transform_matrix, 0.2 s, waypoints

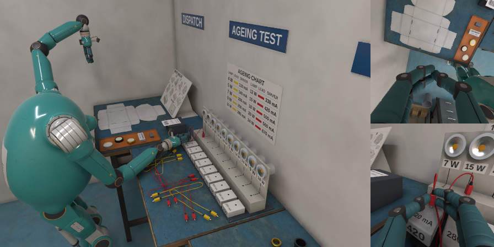R 682 -55 61, 98 21 -4, 21 -96 20, 5, tips 0 -11 145, 12 12 146, -12 11 147. L 330 511 467, 0 0 -100, 0 -100 0, 0, tips 0 6 145, 12 -3 146, -12 -3 146. Base. Camera -40 -1202 824, 47 76 -45, 84 -54 -3
right matrix: -0.006 0.210 0.978 0.682 0.201 -0.958 0.207 -0.055 0.980 0.198 -0.037 0.061; gripper: 0.005; thumb: 0.000 -0.011 0.145; index: 0.012 0.012 0.146; middle: -0.012 0.011 0.147
left matrix: 1.000 0.001 0.001 0.330 0.001 -1.000 0.000 0.511 0.001 0.000 -1.000 0.467; gripper: 0.000; thumb: 0.000 0.006 0.145; index: 0.012 -0.003 0.146; middle: -0.012 -0.003 0.146
base: 0.000 0.000 0.000

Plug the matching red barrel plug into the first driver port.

right matrix: -0.004 0.210 0.978 0.681 0.201 -0.958 0.206 -0.056 0.980 0.197 -0.039 0.054; gripper: 0.000; thumb: 0.000 0.002 0.140; index: 0.012 0.004 0.143; middle: -0.012 0.000 0.142
left thumb: 0.000 0.004 0.144; index: 0.012 -0.002 0.146; middle: -0.012 -0.002 0.146
